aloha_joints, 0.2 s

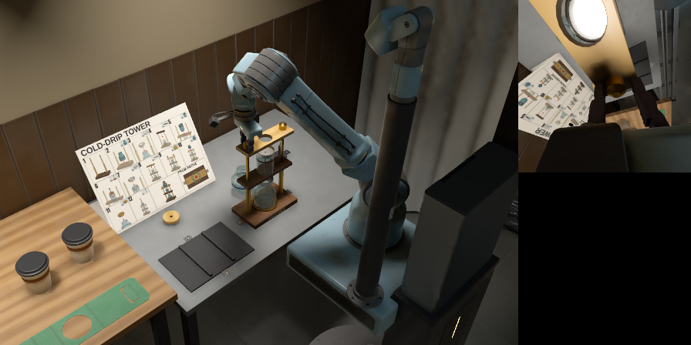R joints -49 42 -59 113 30 61 54, 515 66 309, 0 1 -100, -97 25 0, 35. Torso joints 577. Base. Camera -513 946 1285, 57 -52 -63, -67 -74 0
[-0.855, 0.730, -1.021, 1.969, 0.521, 1.070, 0.939, 0.48, 0.577, 0.000, 0.000, 0.000]

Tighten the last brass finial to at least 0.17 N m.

[-0.796, 0.662, -0.887, 1.967, 0.438, 0.981, 0.610, 0.48, 0.577, 0.000, 0.000, 0.000]
